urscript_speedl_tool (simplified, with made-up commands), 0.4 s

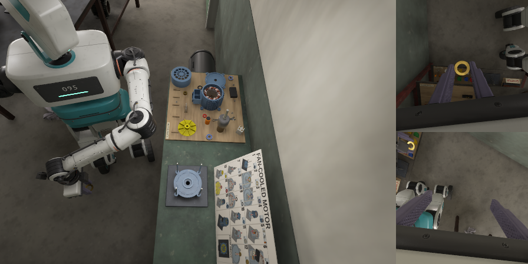R -653 661 234, 0 100 0, -95 0 -30, 128. L -387 943 202, 0 100 0, -22 0 98, 33. Base. Camera 1019, 8 88 46, 100 -9 0

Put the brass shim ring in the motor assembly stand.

right: speedl(in_tool([0.000, 0.000, 0.000, 0.00, 0.00, 0.00]), a=5)
right: rq_move(0)
left: speedl(in_tool([0.000, 0.000, 0.000, 0.00, 0.00, 0.00]), a=5)
left: rq_move(199)
set_base([0.277, 0.000, -0.003])
